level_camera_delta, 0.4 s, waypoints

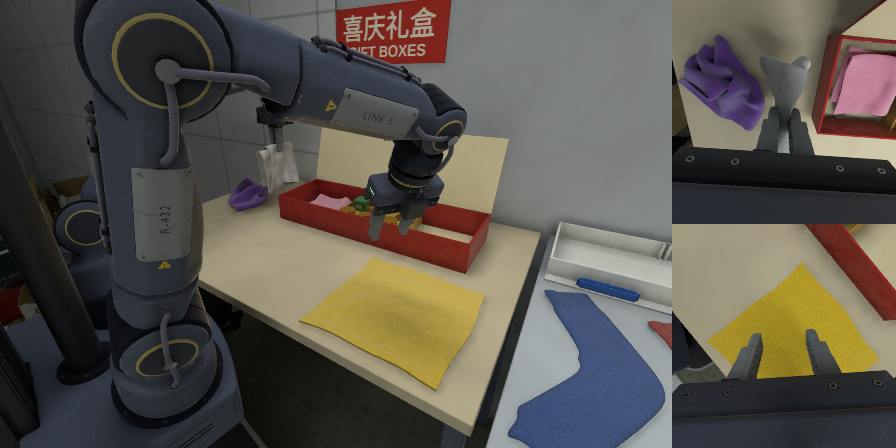R 87 273 534, -14 91 40, 94 0 34, 48. L -192 242 1067, 0 100 -1, 82 0 -57, 10. Base. Camera 433, -1 44 90, 100 3 0

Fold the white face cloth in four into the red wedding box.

R500500500500500500500 L520528493500500500496 B500500500
